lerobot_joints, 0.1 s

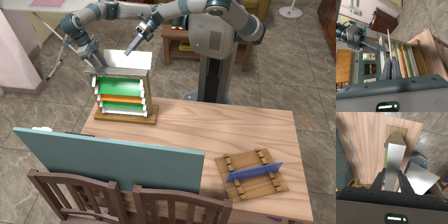R joints 115 40 -100 59 -56 104 -86, 680 -331 330, -11 33 -94, -94 -35 -1, 44. L joints 135 -14 -103 103 -113 66 43, 540 -289 352, 79 -33 -51, -59 -19 -79, 4. Torso joints 603. Base. Camera 1347 416 1110, -56 -33 -76, -47 88 -4
{"right_j1.pos": 115.2, "right_j2.pos": 39.8, "right_j3.pos": -100.5, "right_j4.pos": 58.6, "right_j5.pos": -55.6, "right_j6.pos": 103.9, "right_j7.pos": -86.4, "right_grip.pos": 34, "left_j1.pos": 135.5, "left_j2.pos": -14.0, "left_j3.pos": -102.9, "left_j4.pos": 102.5, "left_j5.pos": -113.4, "left_j6.pos": 66.2, "left_j7.pos": 43.0, "left_grip.pos": 3, "t1.pos": 602.7, "forward.pos": 0.0, "left.pos": 0.0, "turn_left.pos": 0.0}

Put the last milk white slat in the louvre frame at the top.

{"right_j1.pos": 114.9, "right_j2.pos": 40.0, "right_j3.pos": -100.8, "right_j4.pos": 59.1, "right_j5.pos": -56.0, "right_j6.pos": 103.5, "right_j7.pos": -86.1, "right_grip.pos": 26, "left_j1.pos": 131.6, "left_j2.pos": -17.7, "left_j3.pos": -102.7, "left_j4.pos": 95.6, "left_j5.pos": -116.5, "left_j6.pos": 69.6, "left_j7.pos": 39.7, "left_grip.pos": 0, "t1.pos": 601.5, "forward.pos": 0.0, "left.pos": 0.0, "turn_left.pos": 0.0}
